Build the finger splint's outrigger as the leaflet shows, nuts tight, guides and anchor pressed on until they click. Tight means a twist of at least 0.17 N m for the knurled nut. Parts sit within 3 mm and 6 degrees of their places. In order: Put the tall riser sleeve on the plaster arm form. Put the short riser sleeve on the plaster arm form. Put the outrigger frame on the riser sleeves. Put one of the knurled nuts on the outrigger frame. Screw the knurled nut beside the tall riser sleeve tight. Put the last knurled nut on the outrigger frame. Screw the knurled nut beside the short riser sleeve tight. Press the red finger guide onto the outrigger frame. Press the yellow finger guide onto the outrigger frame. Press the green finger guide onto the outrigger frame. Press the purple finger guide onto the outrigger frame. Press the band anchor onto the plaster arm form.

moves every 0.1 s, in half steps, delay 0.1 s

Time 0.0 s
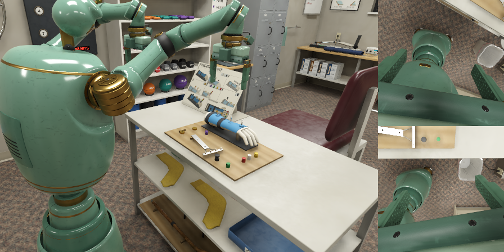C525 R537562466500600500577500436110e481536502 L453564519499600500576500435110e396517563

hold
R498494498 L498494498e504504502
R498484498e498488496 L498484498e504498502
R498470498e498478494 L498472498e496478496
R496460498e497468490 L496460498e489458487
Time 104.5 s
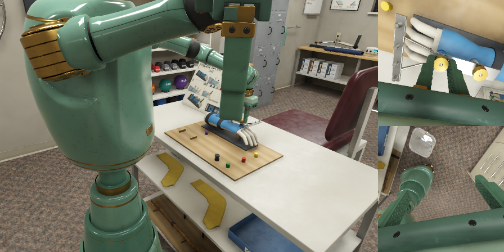C525 R514523321501600500481500402110e510501385 L570624531500600500435501576023e507547561

hold
hold
L498498500500502502513
hold
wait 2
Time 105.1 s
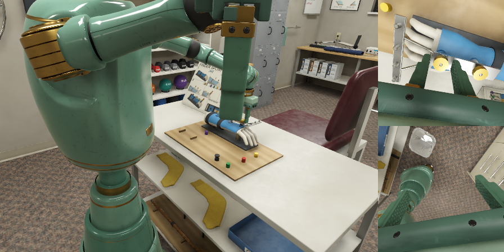C525 R514523321501600500481500402110e510501385 L569624531500600499436500577036e507547561

L500500500
hold
L500490500500496498500
L498474496500488498500
L498462478500472500495
L494458445500452500500
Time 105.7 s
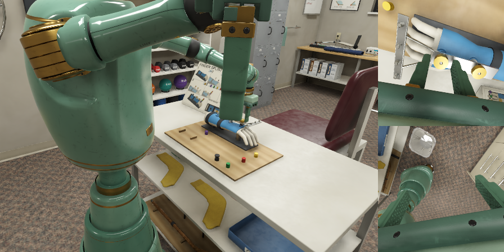C525 R514523321501600500481500402110e510501385 L569622531500600500433501574036e507546562

L492462417500438500500
L491472401500432500500
L492498399500430500500
L491532407500428500500
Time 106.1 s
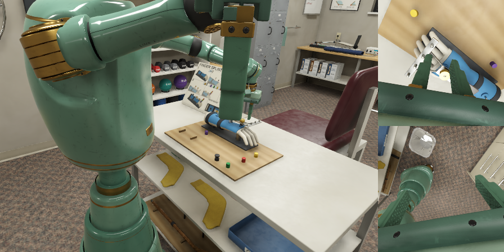C525 R514523321501600500481500402110e510501385 L568614512500600500406500534031e513545556

L492562417498428500500
L493582431498428500500e526538448
L494586443500430500500
L494582449500434498500
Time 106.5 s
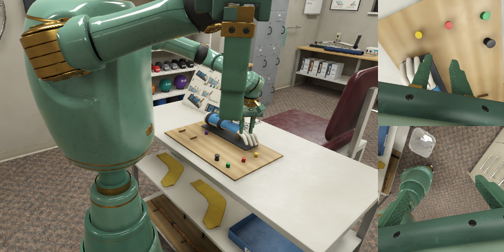C525 R514523321501600500481500402110e510501385 L566626497500600500401500487031e518551547

L495568458498446498500
L496548472498462498500
L497526486500478498500
L498510496
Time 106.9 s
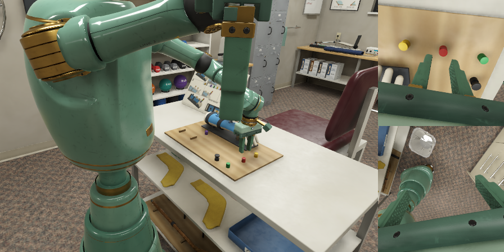C525 R514523321501600500481500402110e510501385 L565641487500600500414500449031e520559538

hold
hold
hold
hold
L498510500
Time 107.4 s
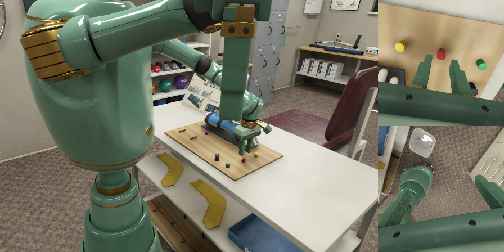C525 R514523321501600500481500402110e510501385 L565642487500600500416500446031e520560537

L498522500
L498530500
L498530500
L498528500
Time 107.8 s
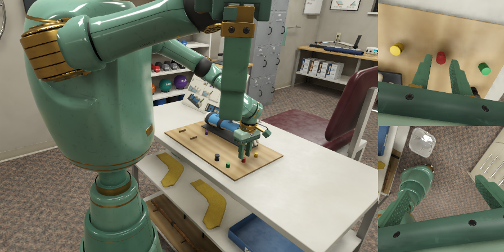C525 R514523321501600500481500402110e510501385 L565647487500600500416500446031e520562535

L500522500
L500512500
hold
hold
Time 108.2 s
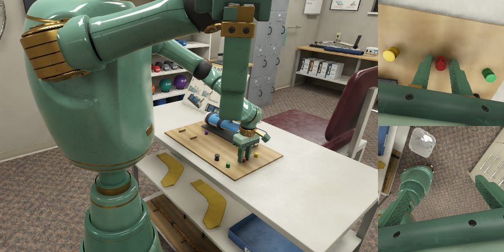C525 R514523321501600500481500402110e510501385 L565651487500600500416500446031e519564533

L498500500500500500477
hold
hold
L500498500
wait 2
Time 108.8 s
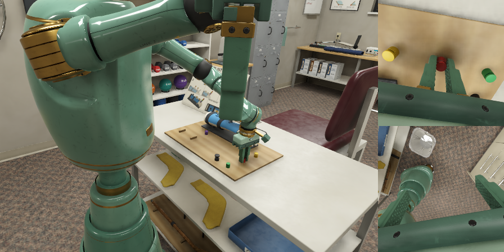C525 R514523321501600500481500402110e510501385 L565651487500600500416500446016e519564533

hold
L500482502500492500500
L504462506500482500500
L512440521498462500500
L521422538498444500500
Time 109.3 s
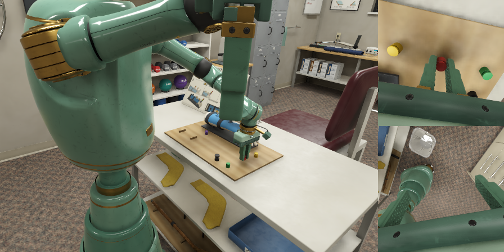C525 R514523321501600500481500402110e510501385 L565647487500600500419500441016e519562535

L527410546500434500500
L528404548500430502500
L528404550500428502500
L532408555500428500500
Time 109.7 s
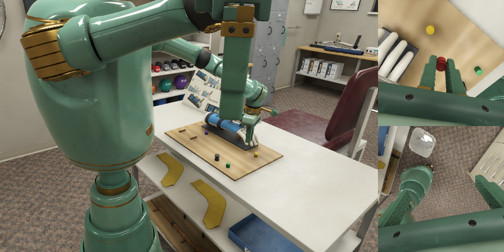C525 R514523321501600500481500402110e510501385 L571629496501600500454500411016e520553544

L539422567500428500500
L544438578500428500500
L546464582500432500500
L544486580500440500500
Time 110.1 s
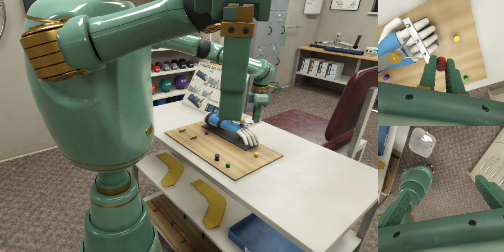C525 R514523321501600500481500402110e510501385 L579612510500600500507500400016e519544550

L536498561500454500500
L523502540502470498500
L511504519502486498500
hold
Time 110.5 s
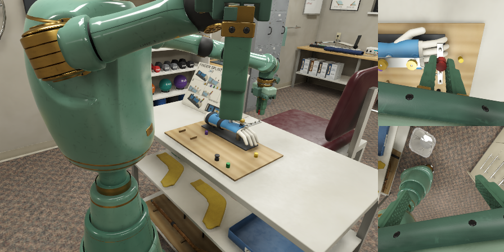C525 R514523321501600500481500402110e510501385 L587611523500600500542500409016e520542549

hold
hold
L500514500e502498496
L500528500
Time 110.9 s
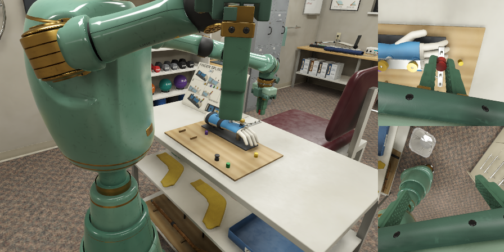C525 R514523321501600500481500402110e510501385 L588611524500600500543500410016e520542549

L500530498
L498526500
L498520500
L498516500
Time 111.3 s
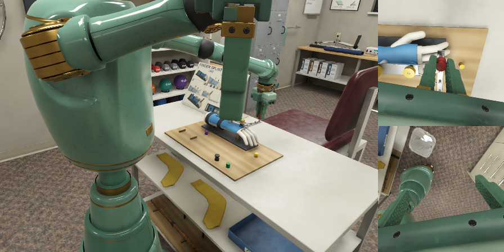C525 R514523321501600500481500402110e510501385 L588617524500600500543500410016e521544547

L498516500
L498516500
L498514500
L498516500
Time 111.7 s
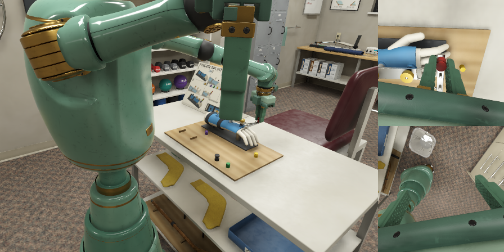C525 R514523321501600500481500402110e510501385 L588620524500600500543500410016e521546546

L498518500
L498514500
L498510500
L498504500
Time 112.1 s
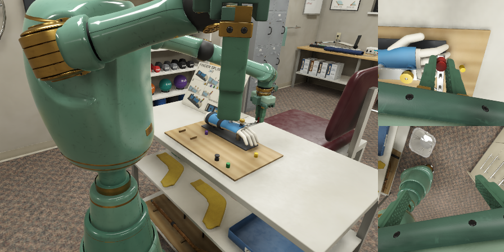C525 R514523321501600500481500402110e510501385 L588621524501600500543500410016e521546546

L498500500
L498496500
L498494500
hold
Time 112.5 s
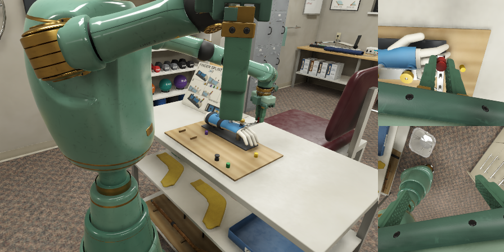C525 R514523321501600500481500402110e510501385 L588621524500600500543500410016e521546546

hold
L498498500
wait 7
L498498500500500500512
hold
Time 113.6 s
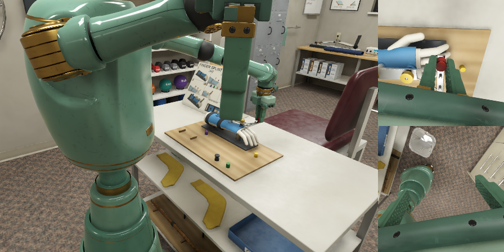C525 R514523321501600500481500402110e510501385 L588621524500600500543500410016e521546546

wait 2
L500500500
hold
L500496500
L498478498
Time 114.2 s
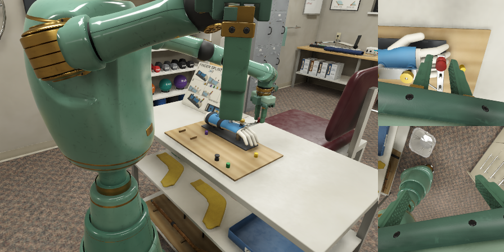C525 R514523321501600500481500402110e510501385 L588621524500600500543500410028e521546546

L497462492500492500503
L494464475500462500500
L491474461500430500500
L490488451500408500500
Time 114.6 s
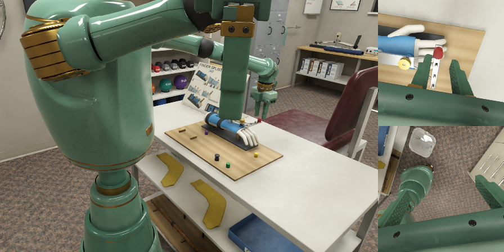C525 R514523321501600500481500402110e510501385 L587614520500600500560500420031e521543547

L488504447500402500500
L488520447498420500500
L488538449498446500500
L487568455500472500500
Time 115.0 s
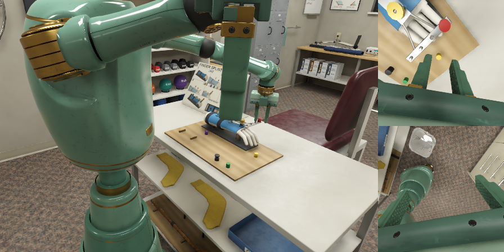C525 R514523321501600500481500402110e510501385 L584616509500600500595500470031e523543545

L489588459
L491592461
L493584465
L494562473
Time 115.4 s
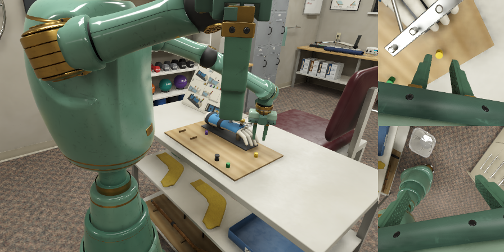C525 R514523321501600500481500402110e510501385 L582635500499600500598501478031e524551536

L495538484
L496518494
hold
hold
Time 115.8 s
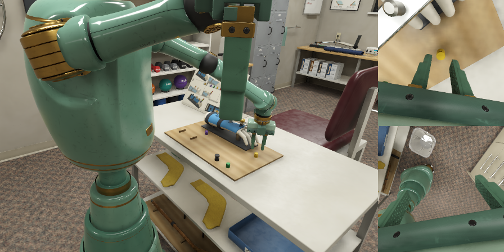C525 R514523321501600500481500402110e510501385 L581642497500600500597500478031e525557531

L500500500
L498510498
L498522498
L498528500
L498530498
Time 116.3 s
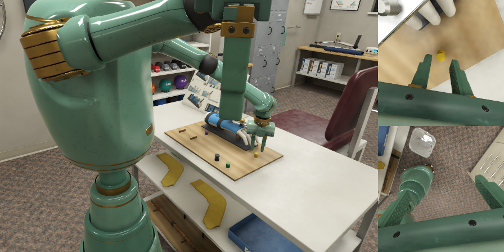C525 R514523321501600500481500402110e510501385 L581645497500600500597500477031e524558529

L498526500
L498522500
L500512500
L500504500
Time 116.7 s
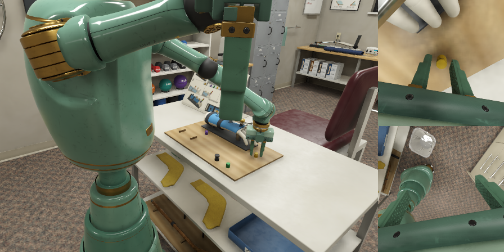C525 R514523321501600500481500402110e510501385 L581651497500600500597500477031e524561526

hold
L500498500500500498477
L500498500
hold
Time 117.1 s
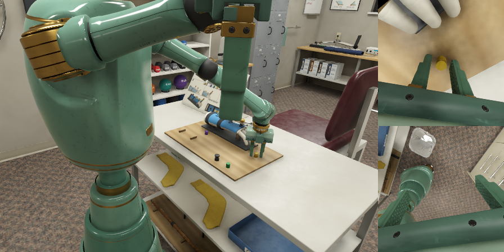C525 R514523321501600500481500402110e510501385 L581651497500600500597500477017e524562526

hold
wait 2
L500484500e505484508
L500464502
L500440506500504500500
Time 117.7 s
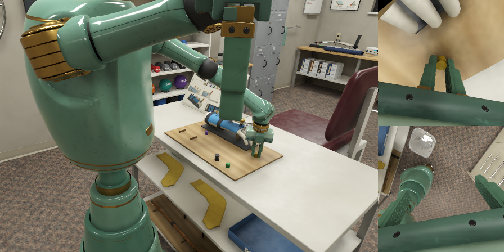C525 R514523321501600500481500402110e510501385 L581650497501600500597499477016e524560526

L497422512500512502500
L498408524500536502500
L499402534500560502500
L501400542500570502500
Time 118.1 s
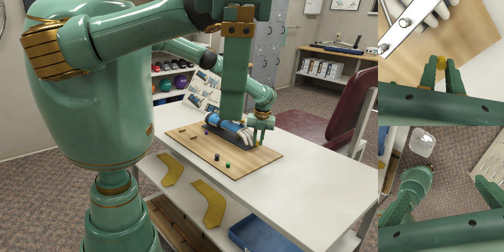C525 R514523321501600500481500402110e510501385 L581634500501600500594499465016e524552536

L502404548502572502500
L502422560502568502500
L501446570502562502500
L502470560500546502500
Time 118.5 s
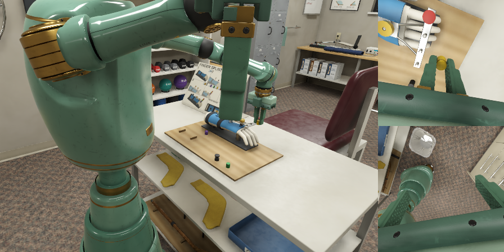C525 R514523321501600500481500402110e510501385 L582615510501600500564499423016e521543547

L501488542500530502500
L500498522
L500500506502504500500
hold
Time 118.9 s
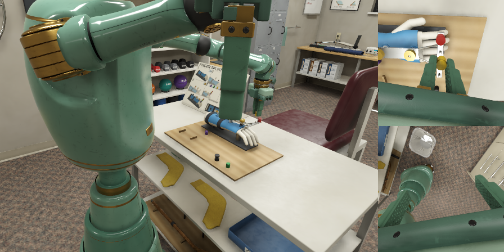C525 R514523321501600500481500402110e510501385 L582611520500600500543500410016e518541552

L498498500
L498502502
L498514500
L498526500498500500500
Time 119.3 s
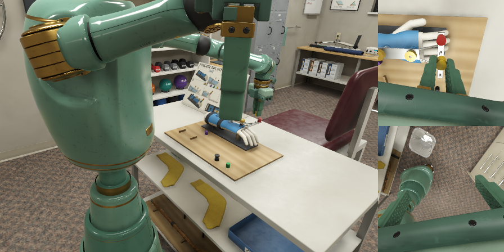C525 R514523321501600500481500402110e510501385 L582611520500600500543500410016e518541552

L498530500
L498526500
L498520500
L500514500
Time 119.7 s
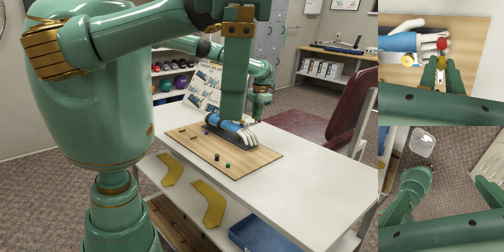C525 R514523321501600500481500402110e510501385 L582618520500600499543500410016e518544550

L500516500
L500516500
L498514500
L498518500
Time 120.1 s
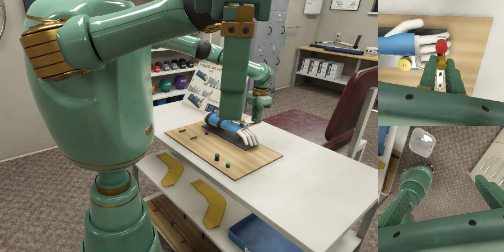C525 R514523321501600500481500402110e510501385 L582620520500600499543499410016e518545550

hold
hold
L498512500
L498506500
L498500500
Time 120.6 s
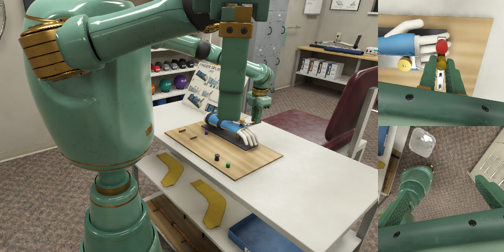C525 R514523321501600500481500402110e510501385 L582620520501600500543499410016e518546550

L498498500
L500496500
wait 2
L500496500500500500512
hold
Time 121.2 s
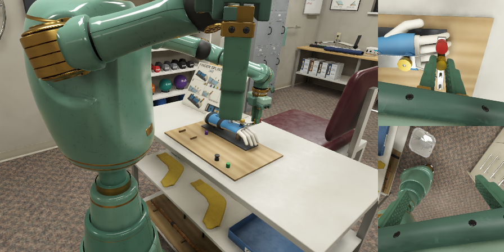C525 R514523321501600500481500402110e510501385 L582620520500600499543499410016e518546550

hold
hold
L498498500
L498486498
L494472494500500500503
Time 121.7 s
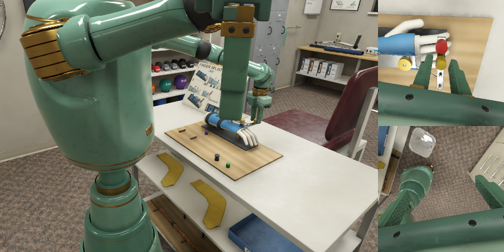C525 R514523321501600500481500402110e510501385 L582620520500600499543499410028e518545550

L476468472
L458474449
L445488432
L439506425e502496500
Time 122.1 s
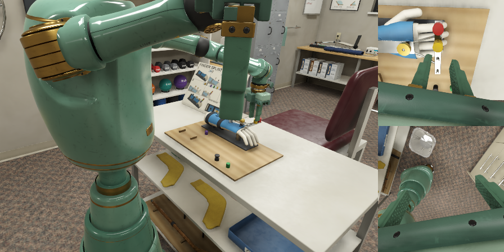C525 R514523321501600500481500402110e510501385 L577614514500600500543499410031e517543552

L441532425
L445550432
L449560434
L449562436
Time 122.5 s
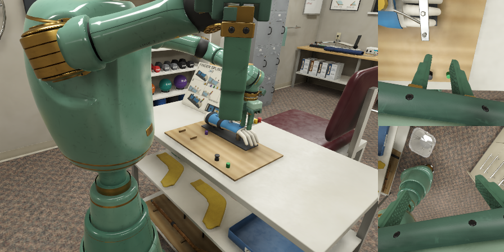C525 R514523321501600500481500402110e510501385 L565620499500600500543500410031e518545551

L449560436
L448560438
L452556440
L458550449
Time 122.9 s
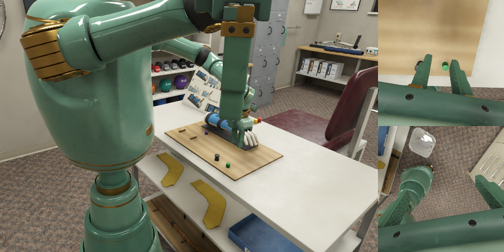C525 R514523321501600500481500402110e510501385 L554633485500600500543500410031e519553544

L469536464
L480522476
L491510487
hold
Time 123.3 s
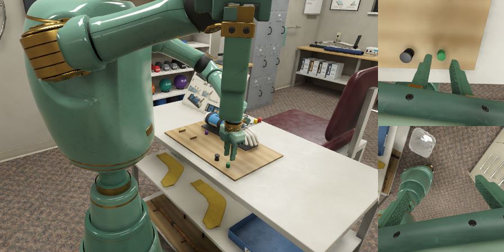C525 R514523321501600500481500402110e510501385 L547642476500600500543500410031e520559538

hold
hold
L498510502
L498522502
L498528502
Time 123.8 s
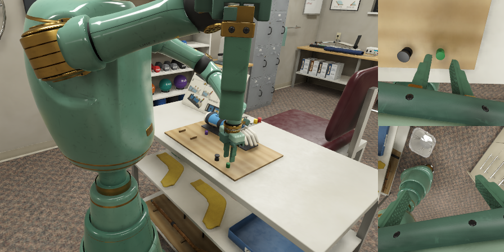C525 R514523321501600500481500402110e510501385 L547643476500600500543500410031e520560538

L500530500500500498500
L500528500
L498522502
L498512500
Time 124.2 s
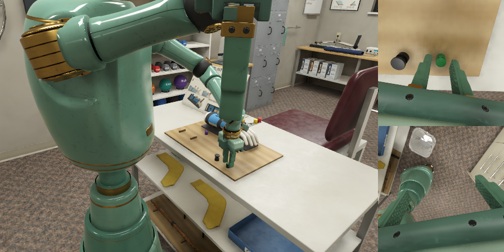C525 R514523321501600500481500402110e510501385 L546649476500600500543500410031e519563536

L498504500
hold
L500498500500500500477
hold
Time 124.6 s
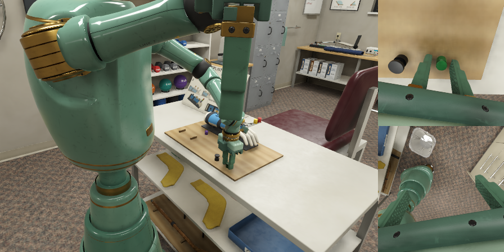C525 R514523321501600500481500402110e510501385 L546651476500600500543500410031e518564535

hold
hold
L500496502
L502484504
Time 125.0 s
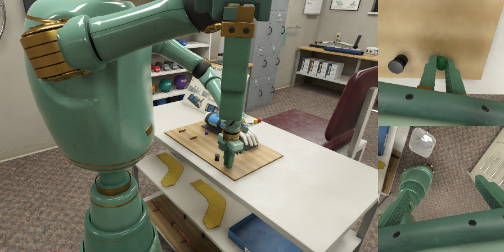C525 R514523321501600500481500402110e510501385 L546651476500600500543500410016e518564535

L505466508
L520448528
L536436549
L546428562
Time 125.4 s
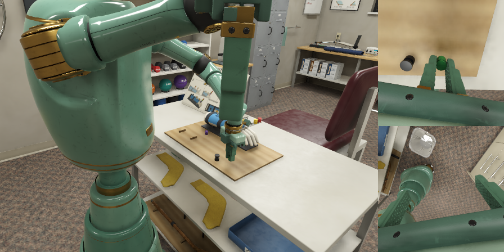C525 R514523321501600500481500402110e510501385 L550643480501600500543499410016e519560539

L547426566
L547424566
L549424566
L549424566
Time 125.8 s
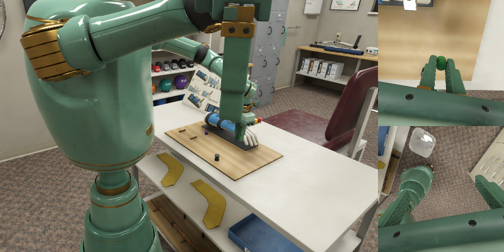C525 R514523321501600500481500402110e510501385 L560626494501600499543499410016e518550549

L549428568
L551442570
L549460568
L538480553
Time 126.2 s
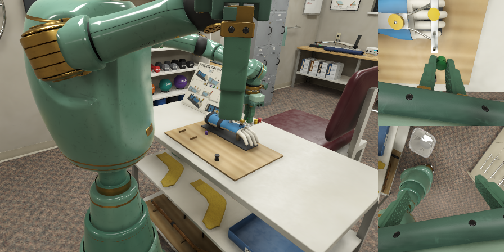C525 R514523321501600500481500402110e510501385 L571613509500600499543499410016e516542554

L525492536
L513498519
hold
hold
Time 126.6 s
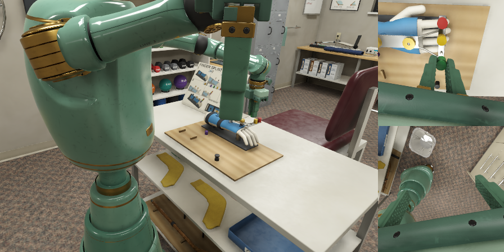C525 R514523321501600500481500402110e510501385 L576611516500600500543499410016e516541555

hold
L498514498
L498530500
L498532500
